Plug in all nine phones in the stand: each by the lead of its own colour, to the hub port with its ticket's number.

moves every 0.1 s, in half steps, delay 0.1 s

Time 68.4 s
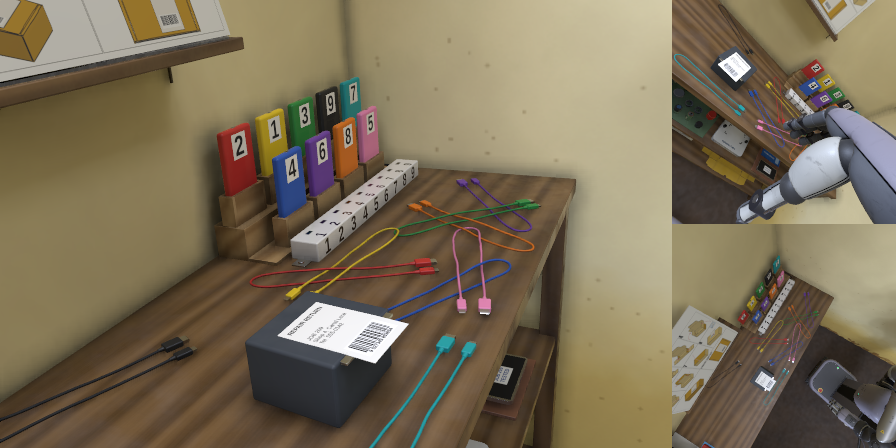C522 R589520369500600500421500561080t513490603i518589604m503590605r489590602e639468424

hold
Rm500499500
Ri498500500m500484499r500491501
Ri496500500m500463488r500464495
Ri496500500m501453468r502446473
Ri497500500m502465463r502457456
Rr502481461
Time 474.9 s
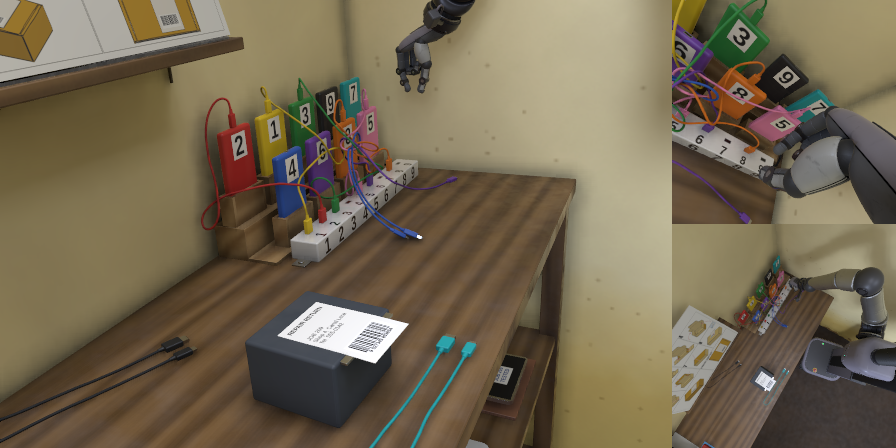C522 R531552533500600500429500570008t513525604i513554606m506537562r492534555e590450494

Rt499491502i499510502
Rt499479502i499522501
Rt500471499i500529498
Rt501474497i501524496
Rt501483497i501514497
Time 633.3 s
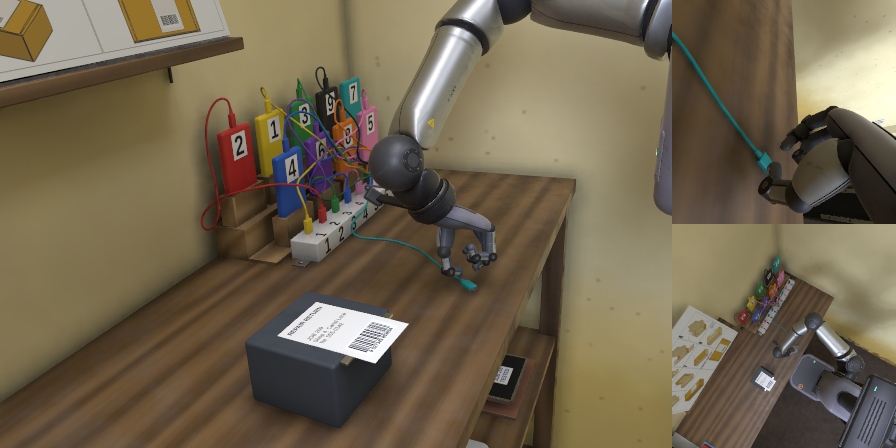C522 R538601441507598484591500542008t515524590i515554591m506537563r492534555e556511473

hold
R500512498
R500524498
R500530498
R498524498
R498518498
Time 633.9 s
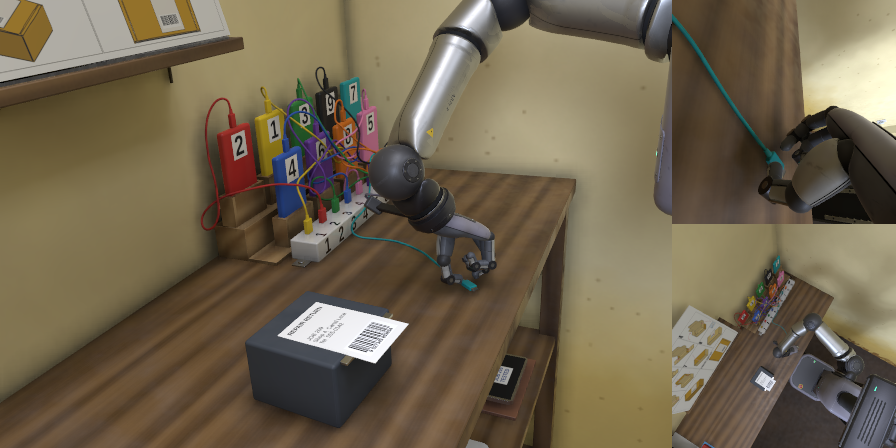C522 R538605441507598484591500542008t515524590i515554591m506537563r492534555e556513473

R500512498
hold
hold
hold
Rt500504500i500496501
hold
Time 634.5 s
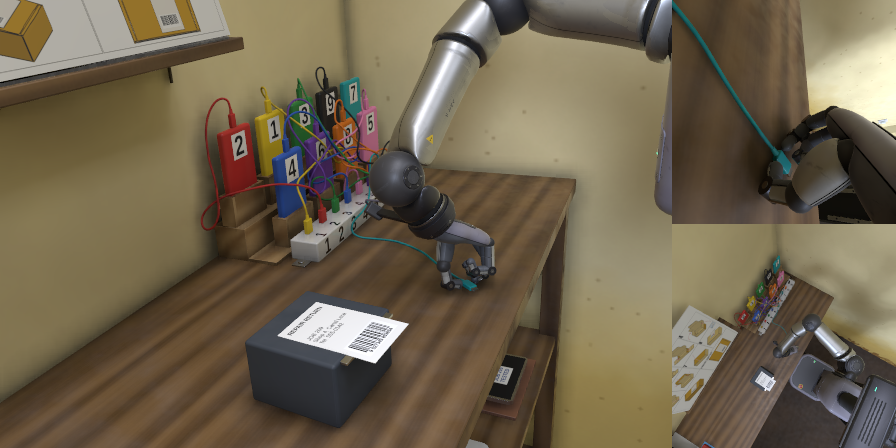C522 R538606441507599484591500542008t515525590i515554590m506537563r492534555e555514472

hold
Ri500496501
Rt500498500i500500501
Rt500500499i500499499m500500498r500500499
Rt500502499i500498499m500500497r500500497
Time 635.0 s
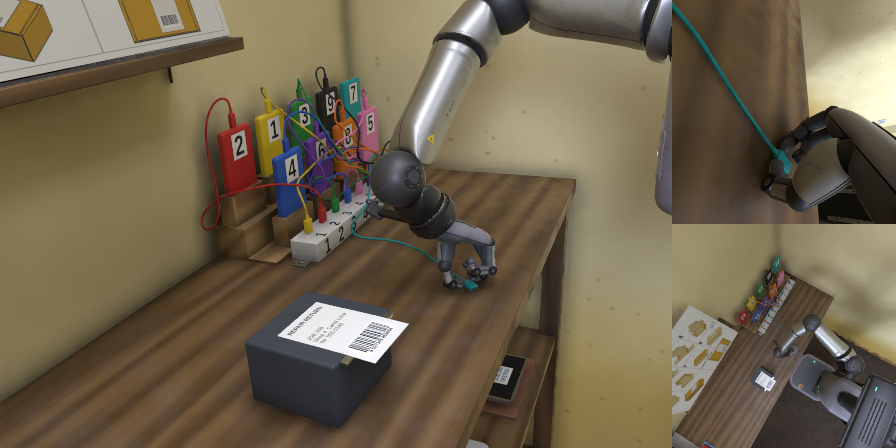C522 R538606441507599484591500542004t515527590i515550591m506537563r492534555e555514472

hold
R498500498m500500497
R498494498i500497500m500500497r500500498
R498486498r500500498
R500476498t500503499m500500497r500500498
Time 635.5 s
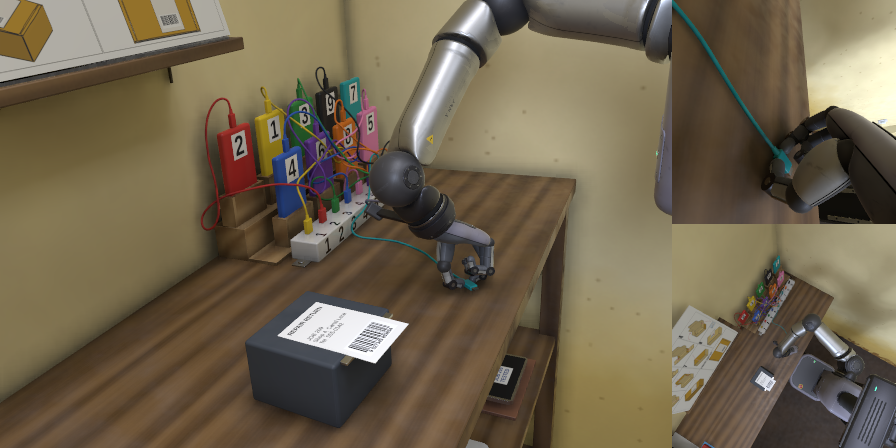C522 R538606441507598484591500542002t515528590i515549590m506537558r492534552e555514472

R500468498t500502500i500498500r500501498
R502462498r500501499
R500466498m500500501
hold
Rt501503499r500500501
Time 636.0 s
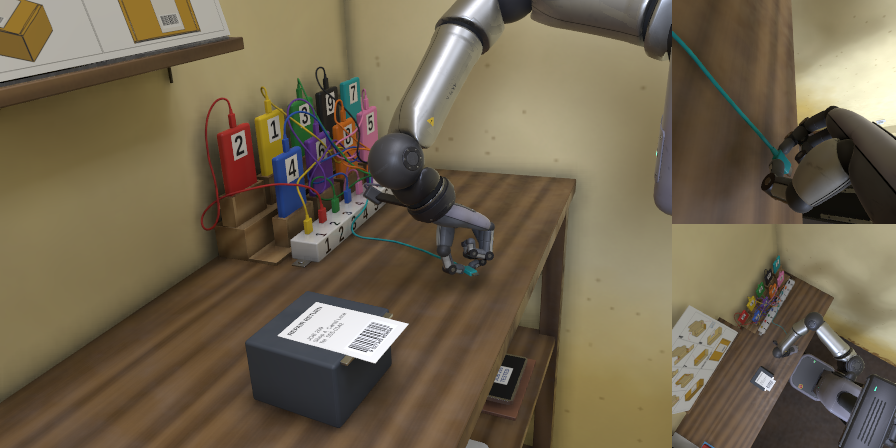C522 R538600441507598484591500542002t514528590i515549591m506537556r492534550e557510473

hold
hold
R505468510t500503499i500496499
R513440525t500506498i501494497m500500499r500501499
R527422556m500500498r500501498
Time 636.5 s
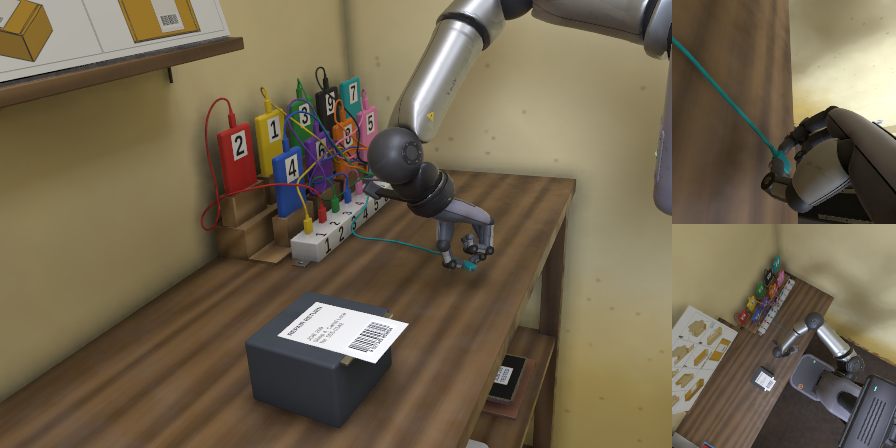C522 R538597442507598484591500542002t515528590i515549592m506537557r492535550e557509473

R540424582i501494497e589458553
R550434605t501507497m500500498r500501498
R554440615t501508497i501492496m500501498
R556446617t501509496i502491495
R556448619t501511495i502490494r500500499
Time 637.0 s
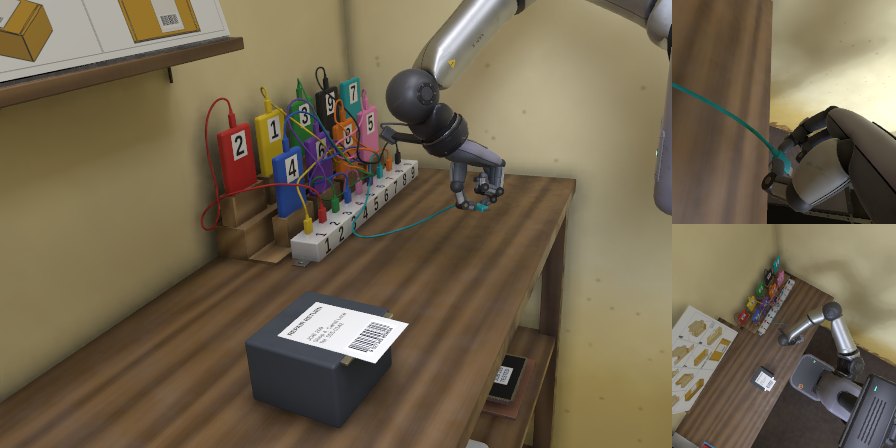C522 R546583461507598484591501542002t515528590i515549592m506537554r492536548e575501483

R552448621t502512494i503488493
R547446623t502513493i503487492
R543444623504498500500t502514493
R537442624510496503500
R531440622522492507500
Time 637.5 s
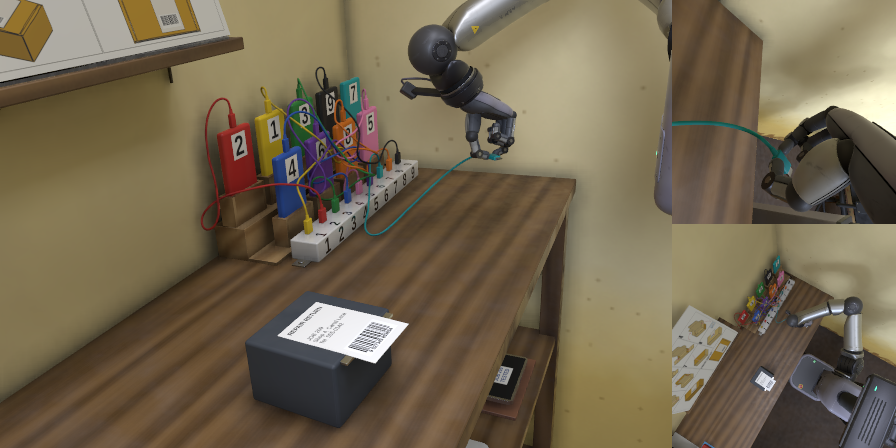C522 R556572486506599484591501542002t515528591i515549592m506538553r492536547e597499490

R524440619531488514500
R518440611539486518500
R512442607541484520500
R509444601543484522500
R505446596543484522500
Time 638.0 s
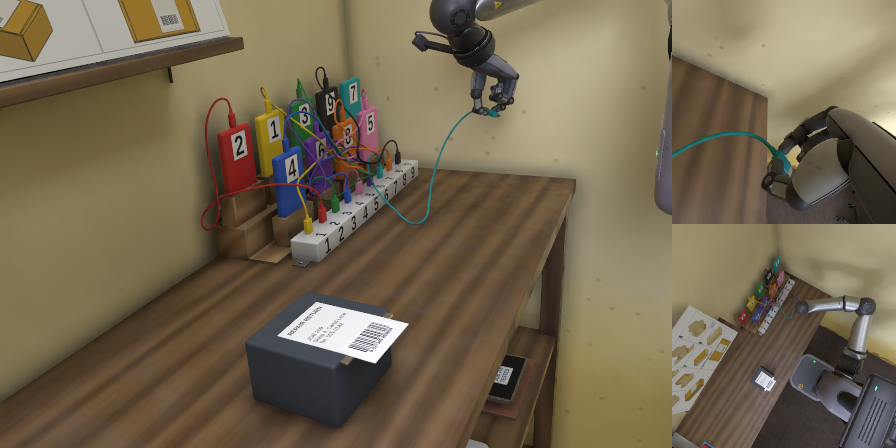C522 R560561510496600505587501550002t515528591i515549592m506538553r492536547e613500490

R499448592543484524500
R495450590543484524500
R489452588541482526500
R485454585541482526500e540550500
R481458583539484528500e532558502
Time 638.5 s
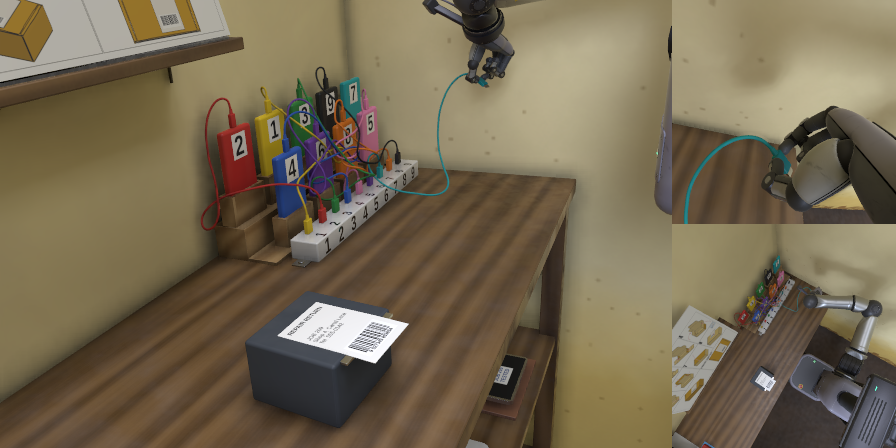C522 R559551530476592531580501560002t515528591i515549592m506538553r492536547e624506490

R475462583538484530500e522560503
R470466582536484530500e514548503
R462470580536484530500e506530502
R452476576536484532500
R440482571534484534500
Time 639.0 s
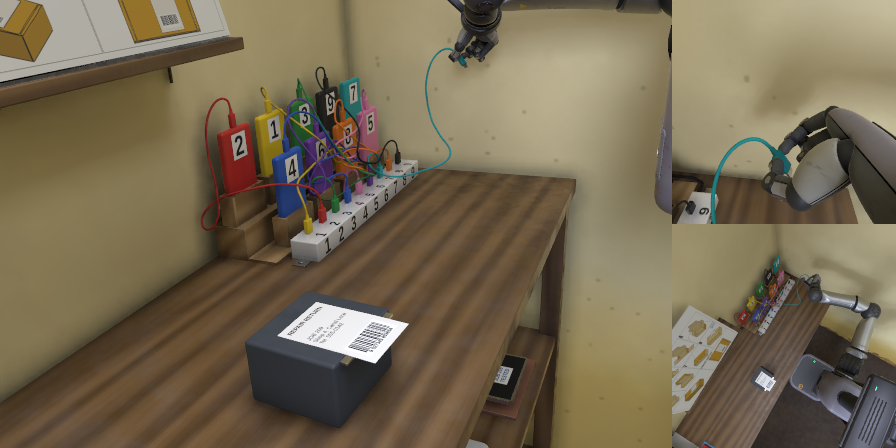C522 R553543547454575548573500569002t515529591i515549592m506538553r492536547e628516490

R430488566534482534500
R422494564534482534500
R417500562532482536500
R411504561530484536500
R405510561530482538500
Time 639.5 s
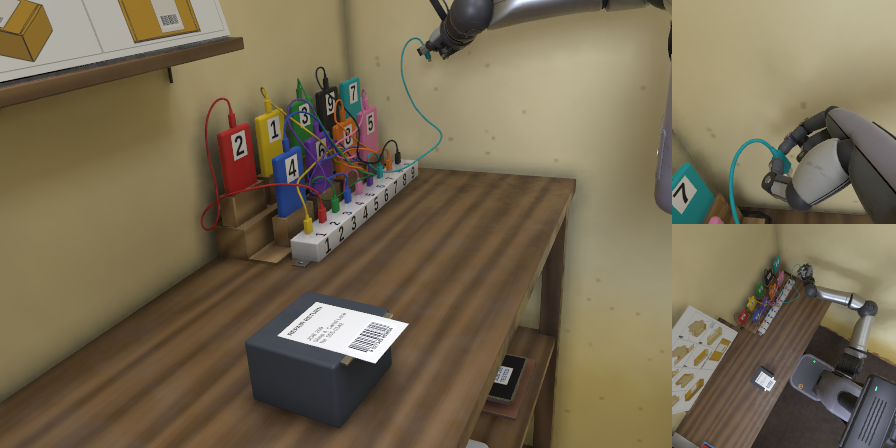C522 R538541562434549556564499577002t515529591i515549592m506538553r492536547e622512492

R399516561528482538500
R391522558526482537500
R387528556524484535500
R389528550517488525500
R397528545509492515500
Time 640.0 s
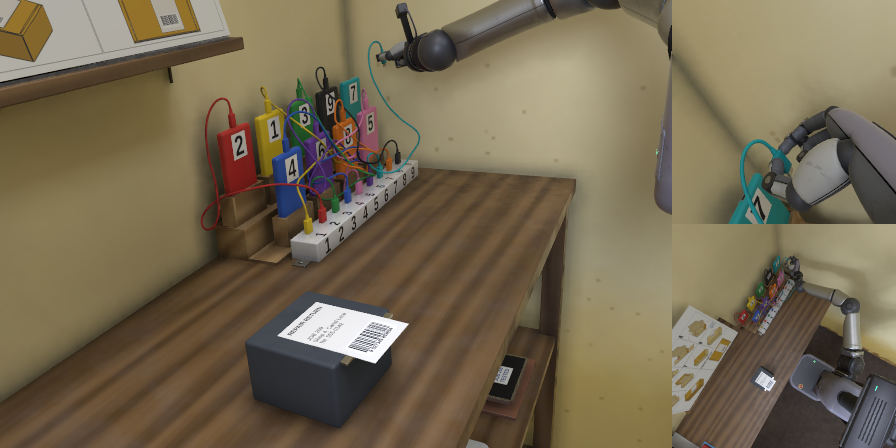C522 R517543575419520555556499583002t515529591i515548592m506538553r492536547e600510493

R414520533
R433514524
R457508512
R478504503500500502500
Rt501512493i502488493m500500499
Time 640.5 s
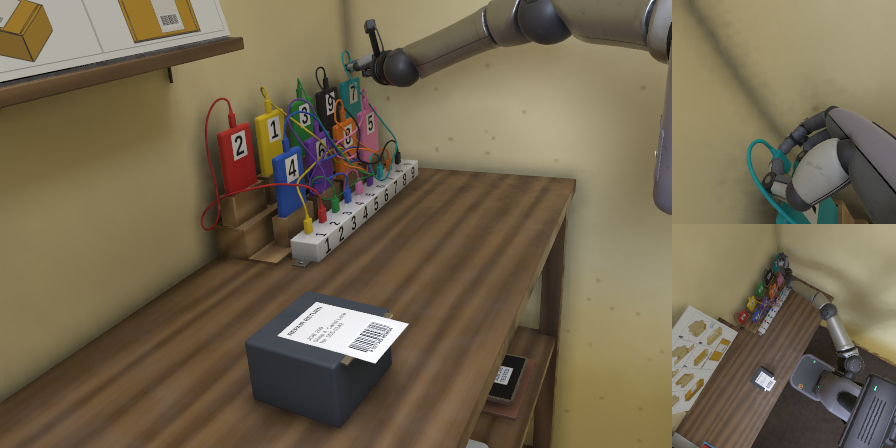C522 R502547582416515553553499585002t515529591i515548592m506538553r492536547e577520488

Rt501508496i502492496
Rt501507497i501493497
hold
hold
Ri500493496
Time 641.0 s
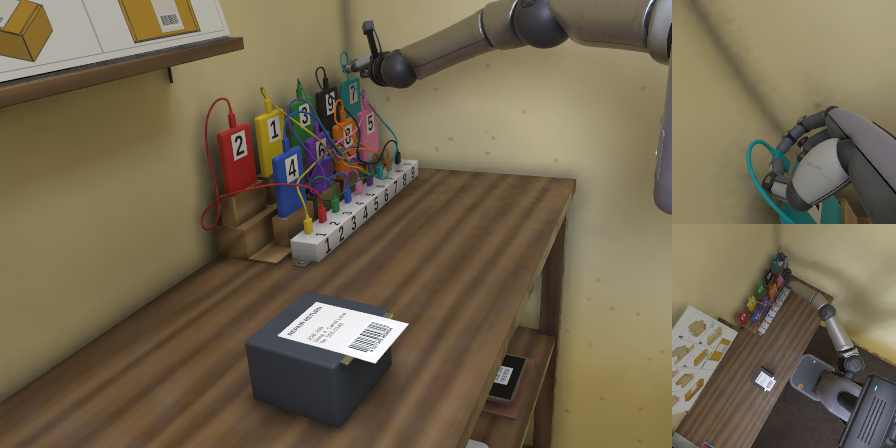C522 R502547582416515553553500585002t514529591i517548592m506538552r492536547e575522488

R500496496
hold
hold
R502496496
R502498496500498502500
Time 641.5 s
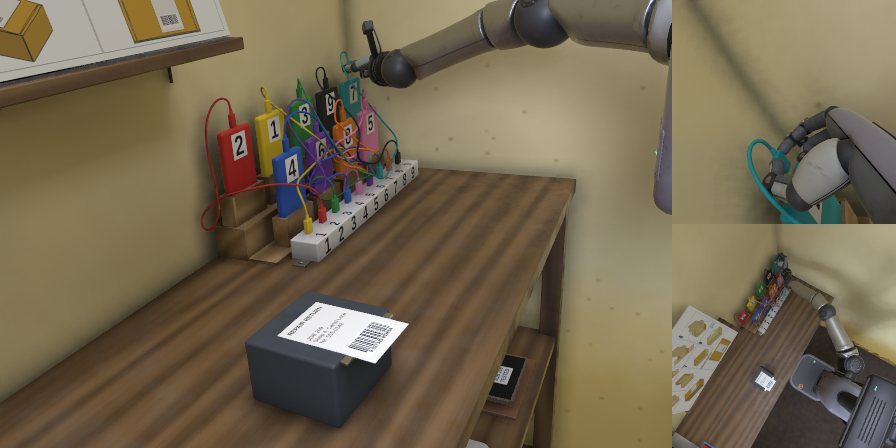C522 R501547581416515553553500585002t514529591i515548592m506538552r492536547e575522488

R504500496498498504500
R502504496498496504500
R502504496498498504500
R502504496
R502504498
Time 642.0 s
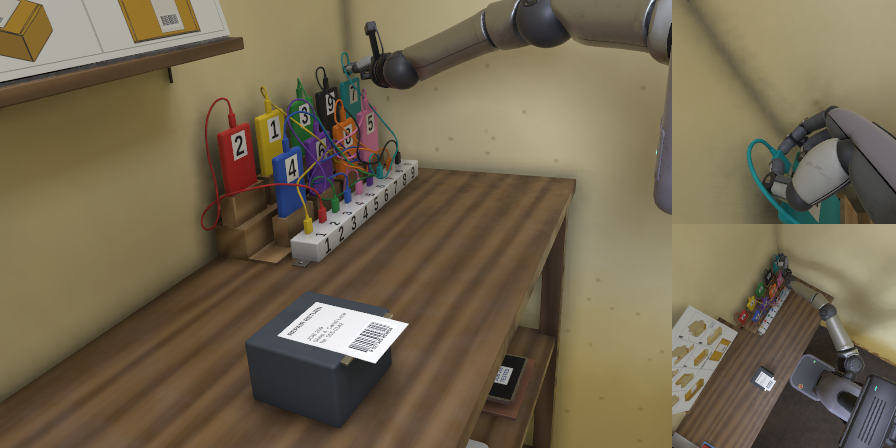C522 R502548581415514551552502585002t515529591i515548592m506538552r492536547e576522488

R500504498
hold
R500502496
R500502496
hold
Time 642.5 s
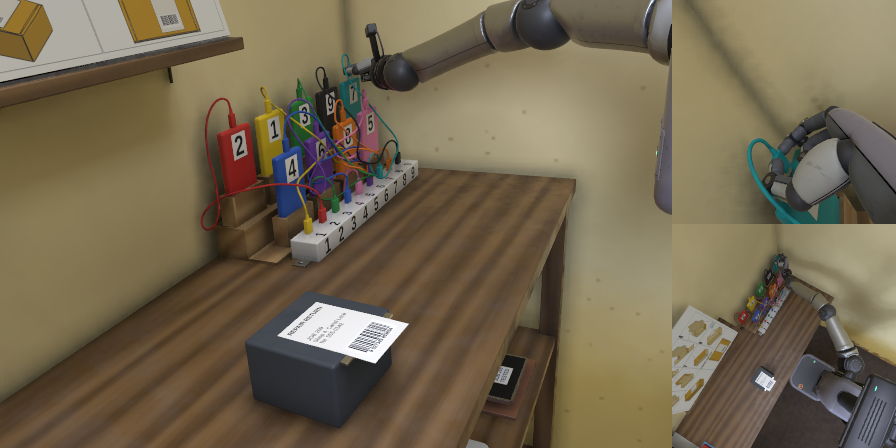C522 R502549581415513551552502585002t515528591i515548592m506538552r492536547e576522488

Rt501509496i502492496
Rt501510495i502490495
R500500498t501511494i502489494
Rt500507496i500493496
hold
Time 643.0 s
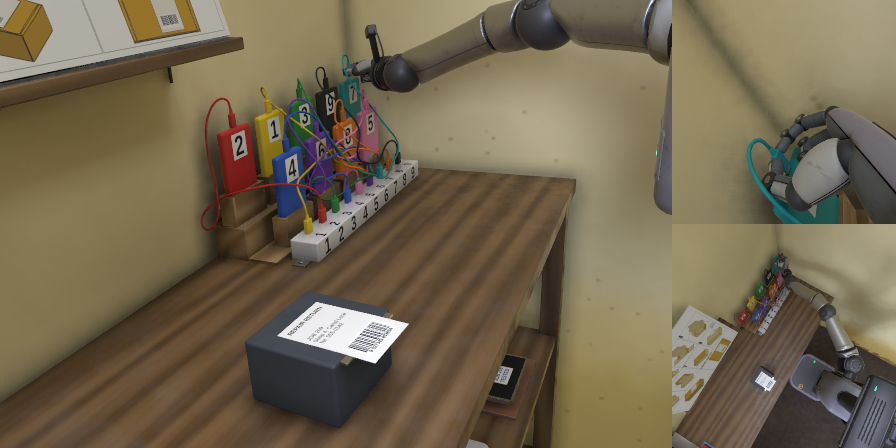C522 R502550581415514551552502585001t515528591i519548592m506538552r492536547e576522488

Rt500507497
Rt501509496i500492495
Rt501511495i501490494
R500498498t502513494i502489493
R498494496t502514493i503487492
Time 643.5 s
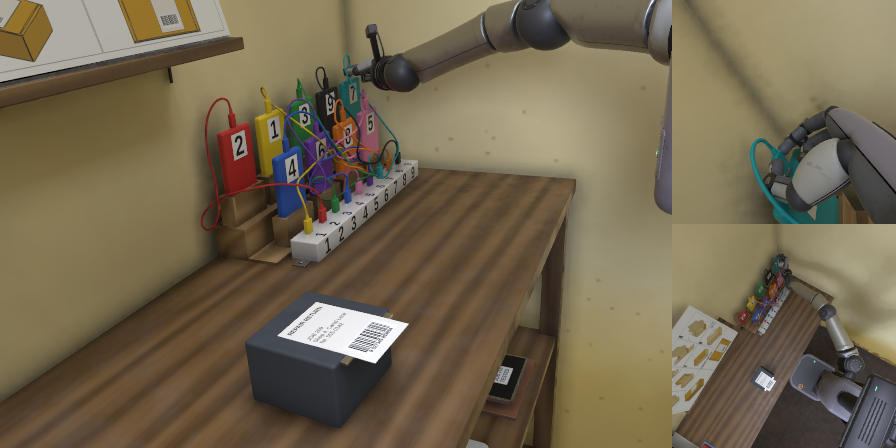C522 R502549581415513552552502585002t515528591i515548592m506538552r492536547e576523488

Rt502515492i503486491
R498492498t501512494i502489493
Rt501508496i502492496
Rt501507497i500493496
hold
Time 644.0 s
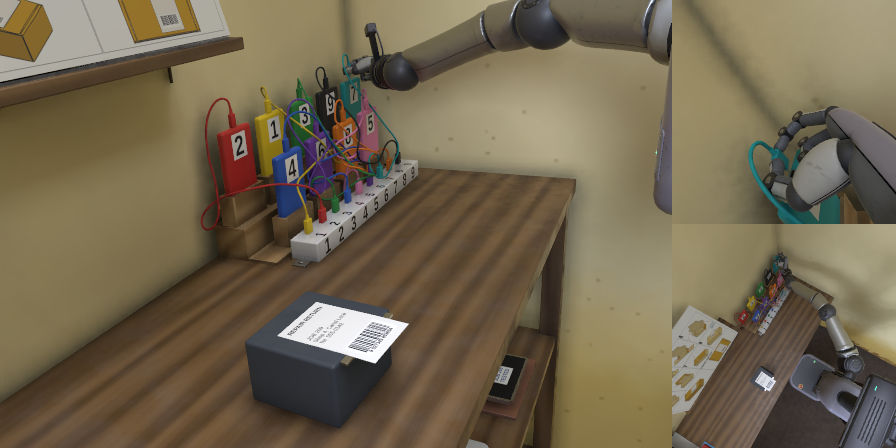C522 R502549581415514551552502585001t514529591i519548592m506538552r492536547e576522488

Ri499493496
hold
hold
hold
hold
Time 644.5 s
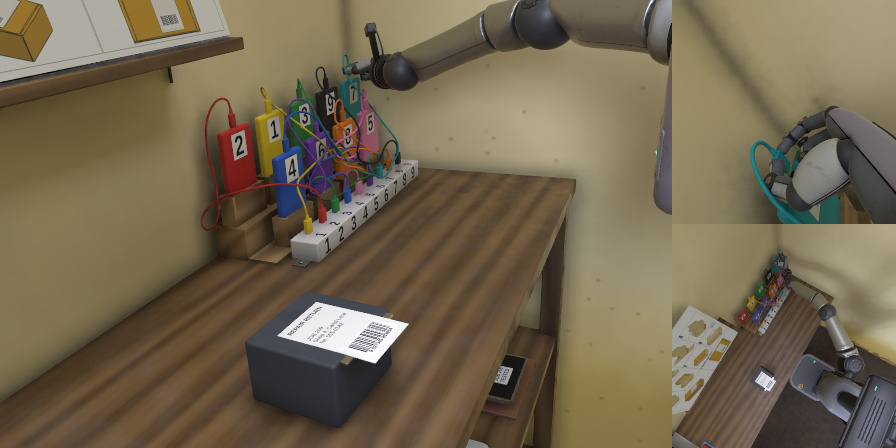C522 R502549581415514551552502585002t514528591i516548592m506538552r492536547e576522488

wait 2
R500496496494506500500
R500496494488510499500
hold
R500500494494506500500
hold
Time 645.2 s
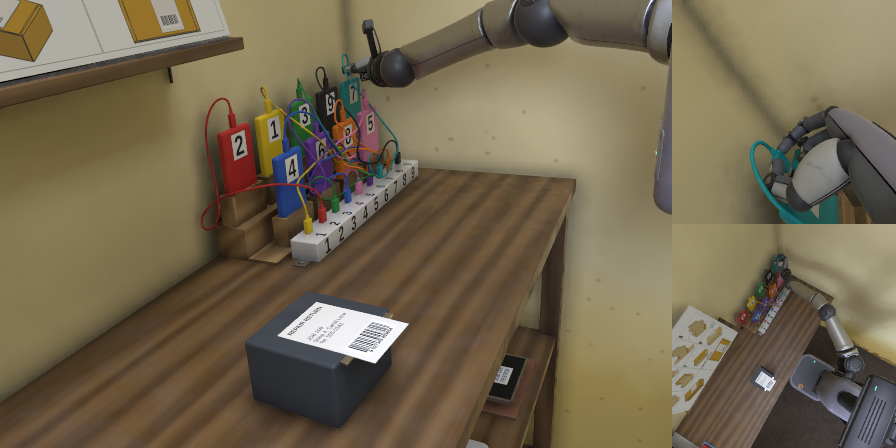C522 R502549581417516554555506583002t514528591i516548592m506538552r492536547e575521487

R502502498
R502502498
hold
hold
R500500498
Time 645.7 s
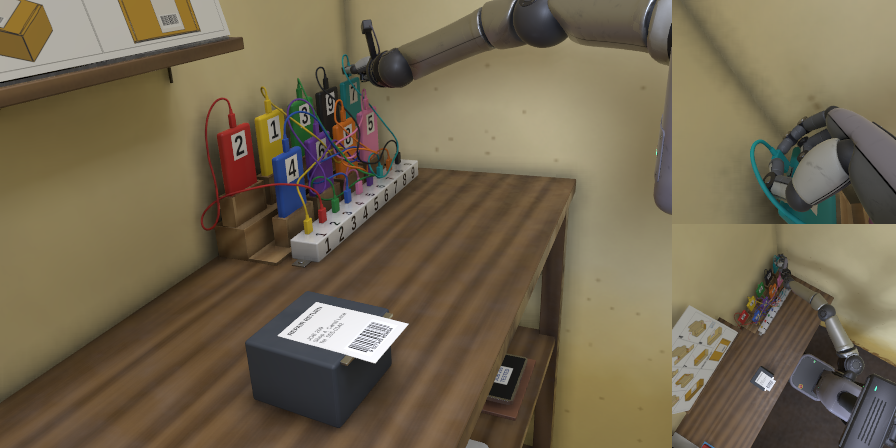C522 R502549581418516555556506582002t515528591i516548592m506538552r492536547e575521487

hold
R500500498t501508496
Rt501509495i501491495
Rt501511495i501490494
Rt502516491i503485490m500500501
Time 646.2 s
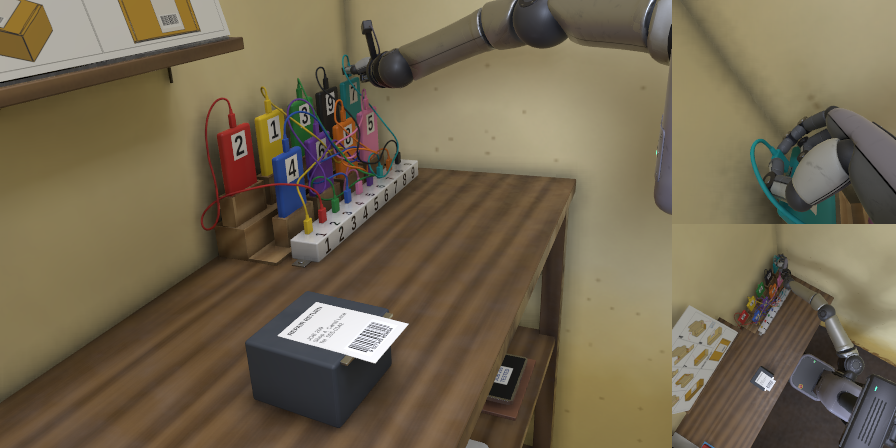C522 R502549581418517555556506582002t515528590i516548592m506538552r492536547e575522487

R500500498498500498500t503522486i505480485
R500502498500498494500t503523485i505479484
R498504498500498492500
R498508498503498490500
R498510498503500490500t503523484
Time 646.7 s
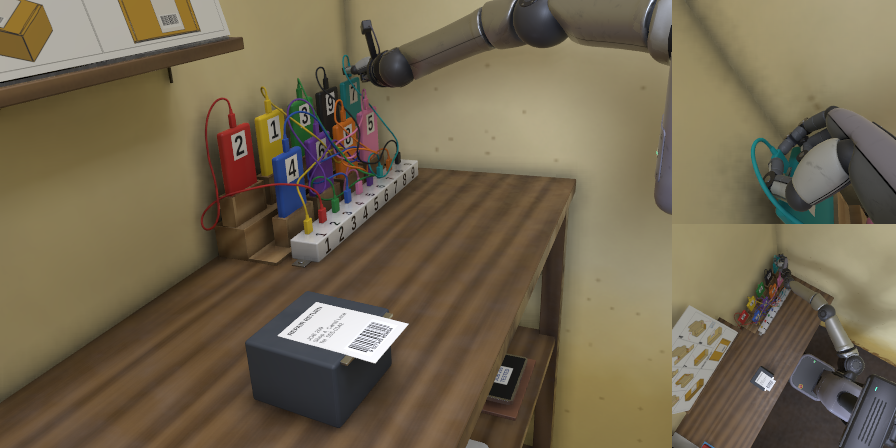C522 R502550581418519554556505583002t515529591i515548592m506538553r492536547e574521487

R498512498502500492500
R496510498
hold
hold
hold
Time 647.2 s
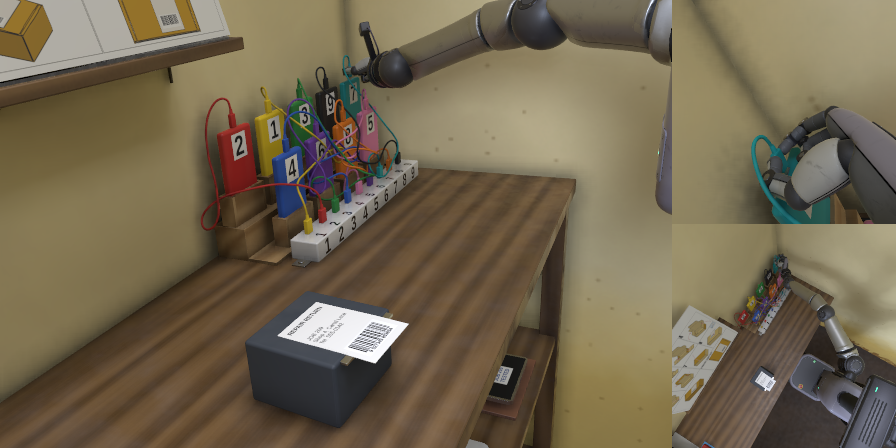C522 R502550581419521555556501583002t517529591i516548592m506538553r492536547e574522487

R496508498502496494500
R494506498507496490500
R494506496509494488500
R494506496509494488500
R496508496507496490500
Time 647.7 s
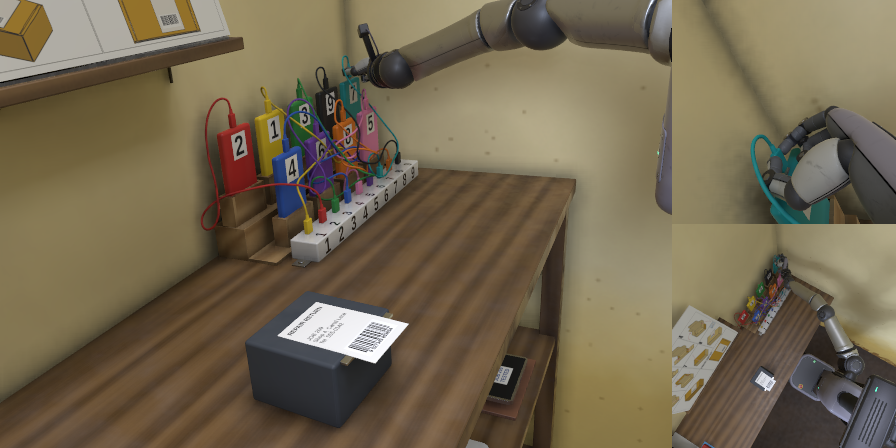C522 R502550581419523554555496584002t517529591i515548592m506538553r492536547e574522487

hold
R496510498
hold
hold
hold
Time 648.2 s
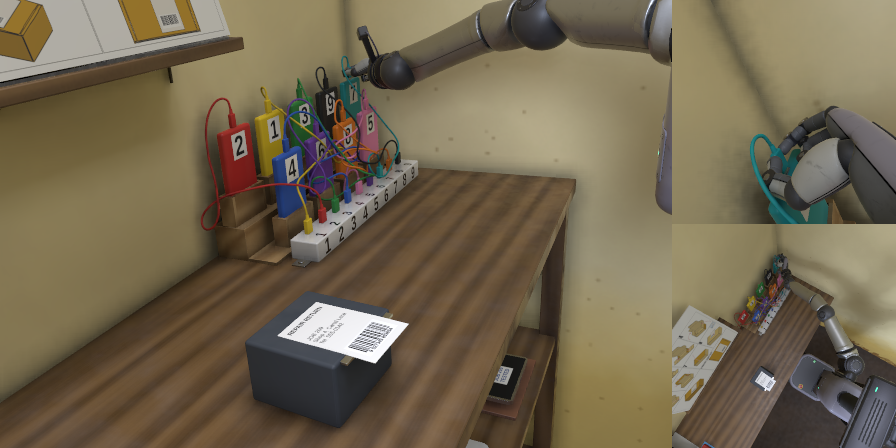C522 R502550581419524554554492584002t517529591i516548592m506538553r492536547e574522487

hold
R496512498500496498500
R496514498
R496516498502496498500
R496514498504498500500
R496514496508498502500
R496514496506498504500
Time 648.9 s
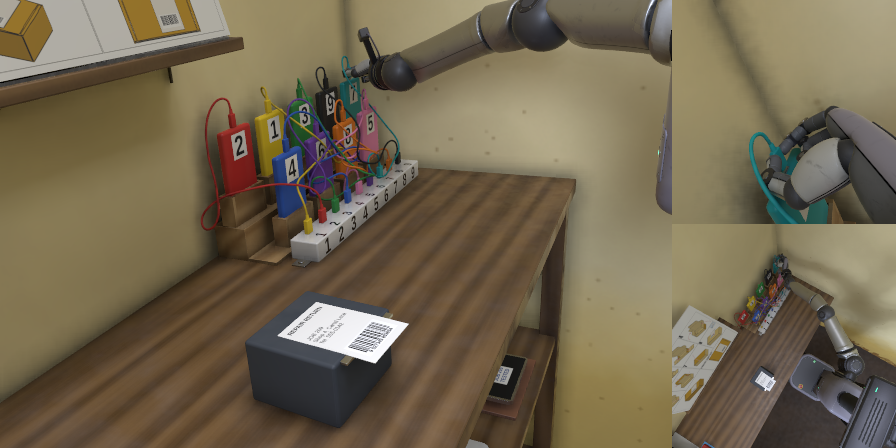C522 R502551581418524553552491585001t518529591i515548592m506538553r492536547e574523487

hold
R494514498494500496500
R494512500487500489500
R492512500487500487500
R494512500
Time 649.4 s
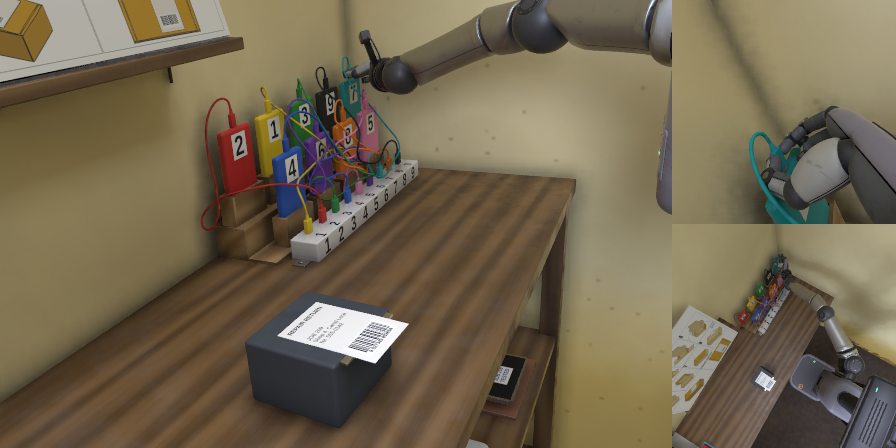C522 R502551581418523553552491585001t518529591i515549592m506538553r492536547e574523487

R496512498498498498500
R496512498504498504500
hold
R496512498504500502500
hold
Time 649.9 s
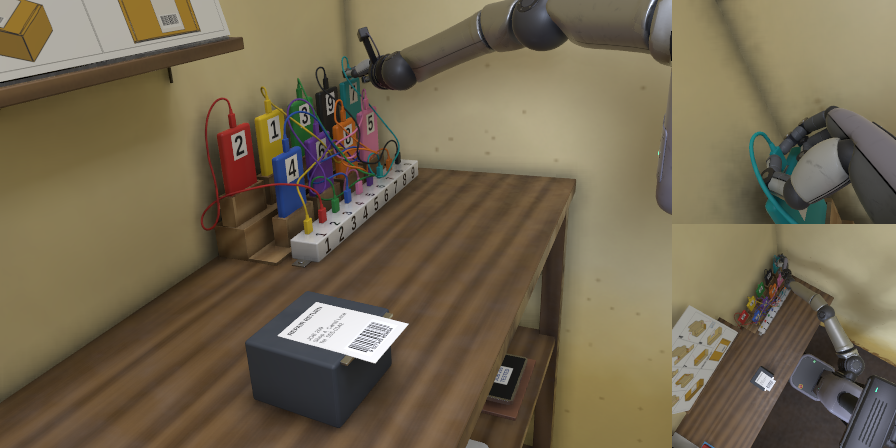C522 R502551581418525552552491585001t518529591i515549592m506538553r492536547e574523487

hold
hold
R498502498t501523484
R500496498t499517490i503484489m500500502r500499502
Rt497505497i501496496m500499506r500499504
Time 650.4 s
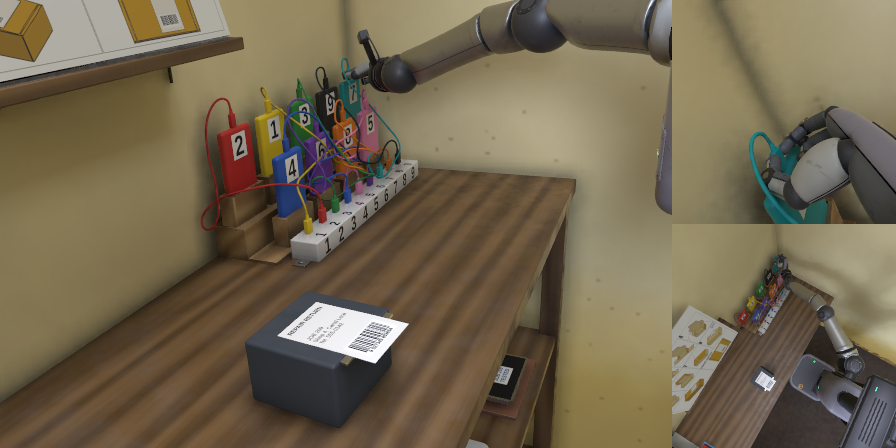C522 R502552581418524552552491585001t518529591i515549592m506538553r492536547e574523487

R502496498t496496499i499506499r500497506
R512494493t496494500i498507500m500500505r500498506
R525492487t497493500i499508500m499500504r500499505
R543484478i499504500
R560480467t500499500i500501500m500500502
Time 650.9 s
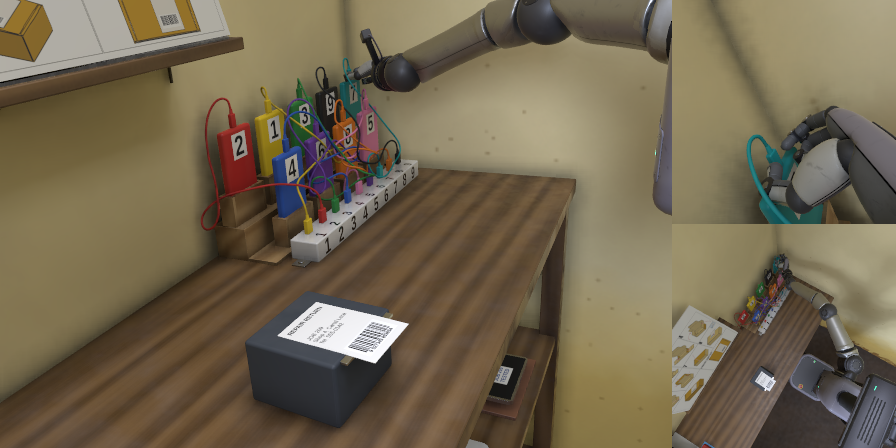C522 R504551580419525552552491585010t514523590i514556591m505537561r492533555e576520488

R581476454i500499500
R595476445500496502500
R606480434502494502500
R608490424502490504500t500495500i500504500
R599508413502488504500t499488501i499513500
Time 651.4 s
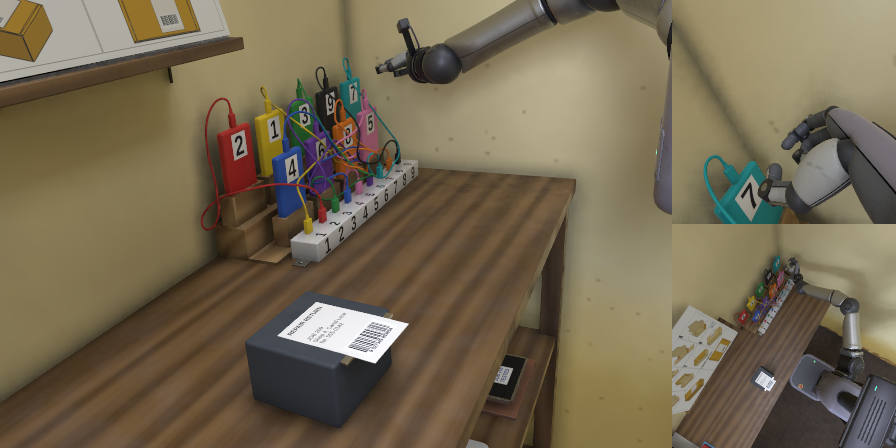C522 R521547571418524551551491586011t514523590i514556591m505537562r492533556e600511493

R587526405502488506500t498484506i498520508
R572542398504486506500t499483512i498523514
R562554393504486508500t499480511i499518510
R552564393504486508500t501483506i501509503
R546572394504488506500t500490502i501504499e574578458
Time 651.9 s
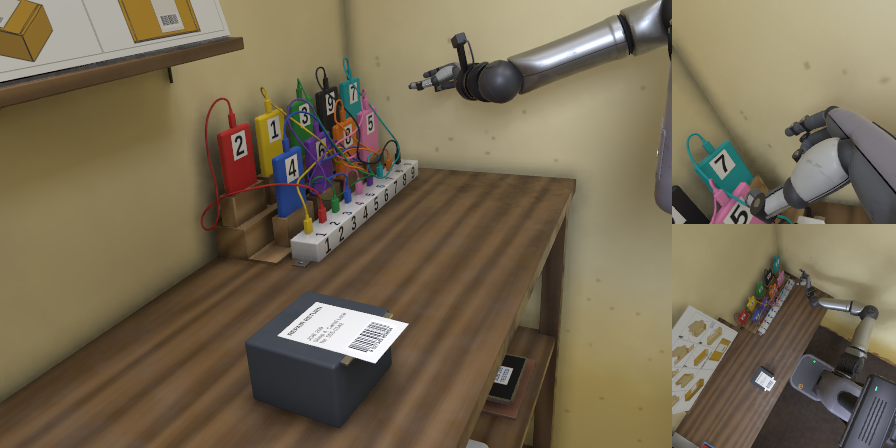C522 R538554552413520544544492590051t513498603i512586605m505537562r492533556e630524490

R540576394504488506500
R538576396502488506500t499498500
R535572402502488506500
R533566410502490504500
R528558423502492504500
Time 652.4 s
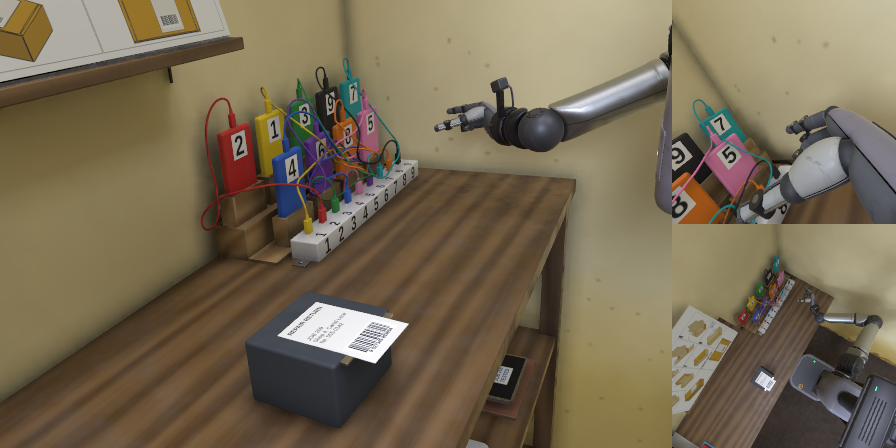C522 R546569531409515538537492593060t512490603i513589604m505537562r492533556e643537482

R521548437
R512530457500496502500
hold
hold
R500502498
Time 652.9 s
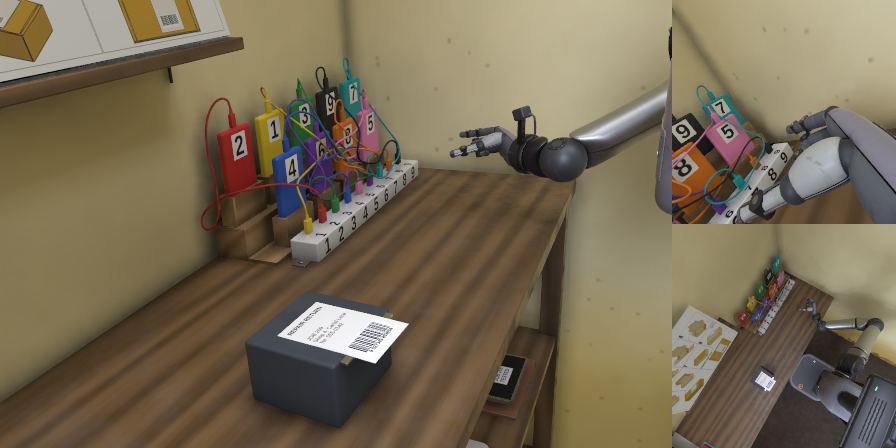C522 R550577520407514535534492594060t512490603i513589604m505537562r492533556e647540478

hold
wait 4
R498500500
R496500502
hold
hold
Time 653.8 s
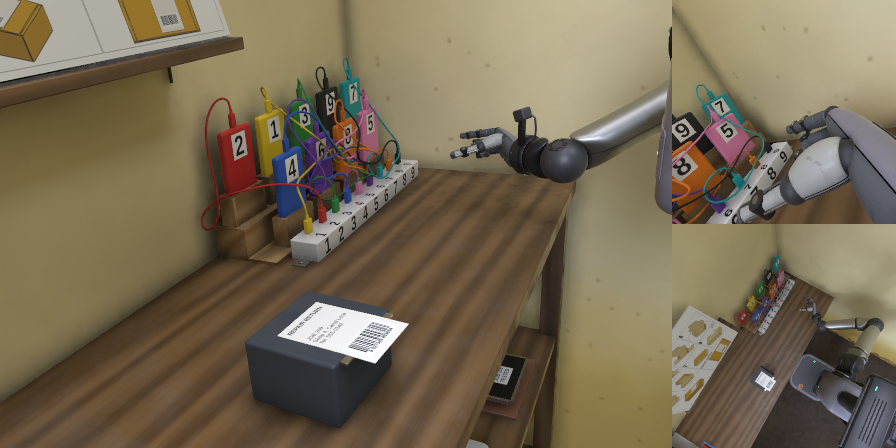C522 R550577521407514535534492594060t512490603i513589604m505537562r492533556e647540478

hold
hold
hold
hold
hold
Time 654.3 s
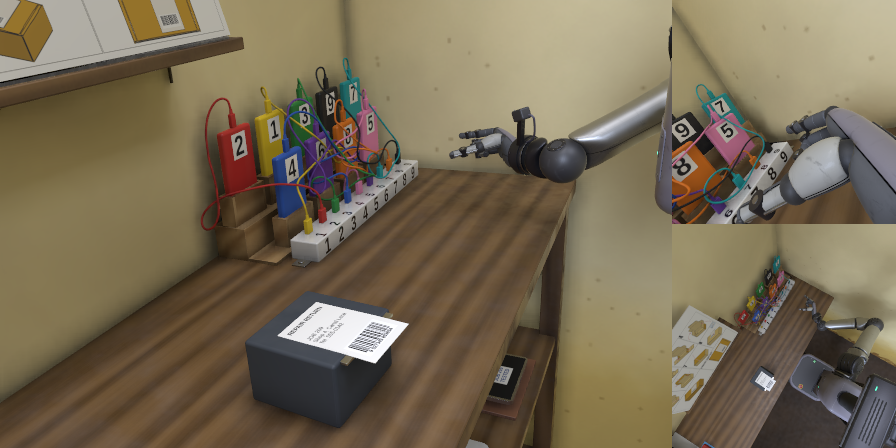C522 R550577521407514535534492594060t512490603i513589604m505537562r492533556e646540479

hold
hold
hold
hold
hold
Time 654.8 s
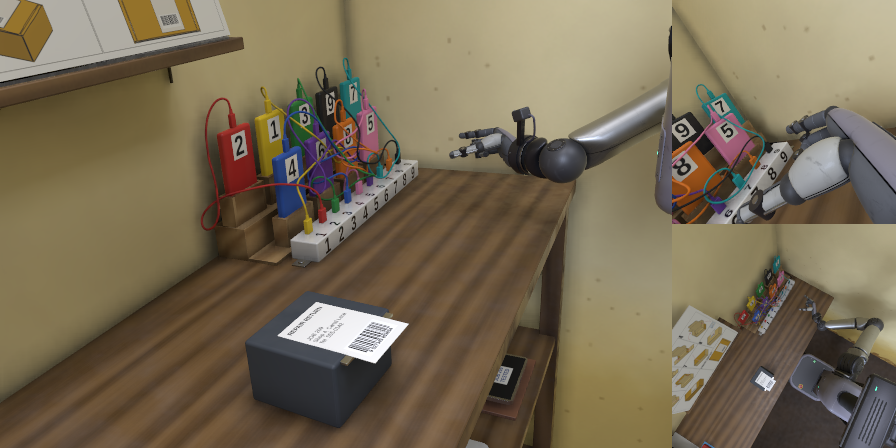C522 R550577521407514535534492594060t512490603i513589604m505537562r492533556e646540479

done
